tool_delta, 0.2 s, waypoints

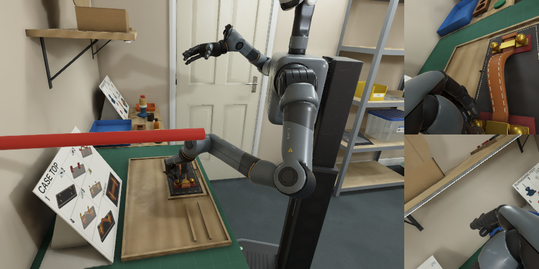R -24 110 1180, -50 40 -77, -82 5 57, 96, tips 17 -13 122, 29 106 123, 6 107 125, -18 107 121. L -74 563 881, 1 100 -1, 80 -1 -60, 13, tips 17 -32 124, 25 -62 125, 6 -62 124, -13 -40 66. Base. Camera 1440, 2 38 92, 100 -5 0

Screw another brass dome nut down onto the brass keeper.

R500500500 L500500500500500500501t500500500i500499500m500500500r500500500 B500500500
